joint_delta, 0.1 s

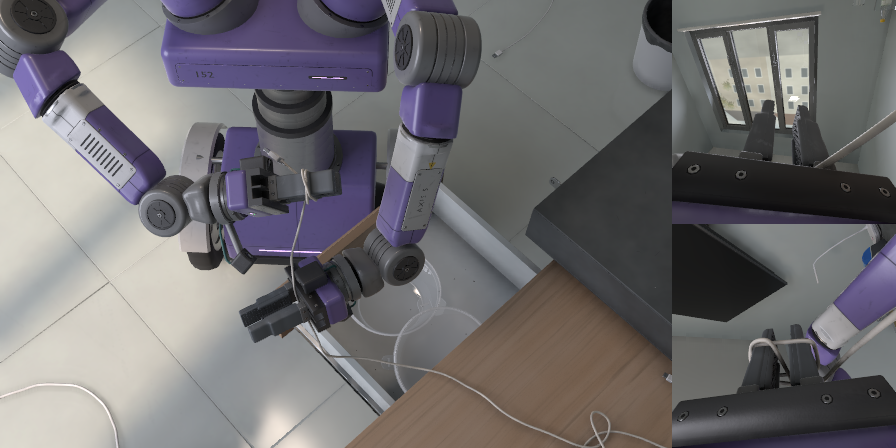R joints 21 65 43 91 64 56 154, 502 121 437, -2 96 28, -40 25 -88, 16. L joints 8 65 -3 85 -77 -66 5, 624 19 261, 52 -85 0, 82 50 27, 22. Torso joints 172. Camera 1111 191 1410, -49 -5 -87, -6 100 -3

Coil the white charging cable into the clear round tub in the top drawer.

R500500500500500500500540
